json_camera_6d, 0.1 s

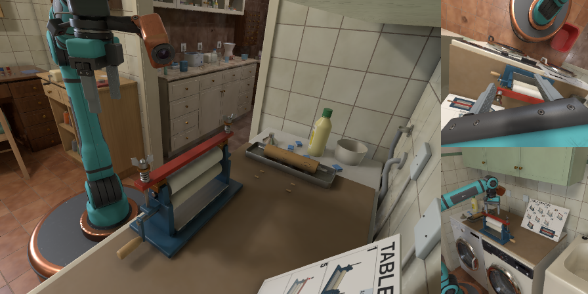R -246 -101 494, -7 87 49, 5 -49 87, 80. Base. Camera 510, 7 -87 -49
{"arm": {"position": [-0.246, -0.101, 0.494], "rotation": [-0.997, -0.083, 0.006, 0.046, -0.490, 0.870], "gripper": 0.080}, "base": [0.000, 0.000, 0.000]}

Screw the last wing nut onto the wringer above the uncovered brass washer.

{"done": true}
